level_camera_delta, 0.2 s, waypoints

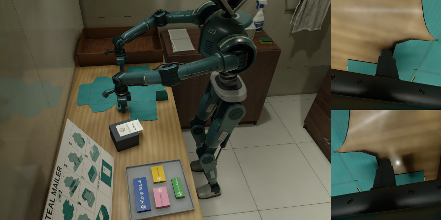R -270 970 1496, 1 100 -1, -14 1 99, 0. L -213 970 1106, 0 100 0, -13 0 99, 0. Base. Camera 986, 1 66 75, 100 -1 0

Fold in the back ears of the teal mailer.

R502495493500500500501 L499496507500500500501 B500500500
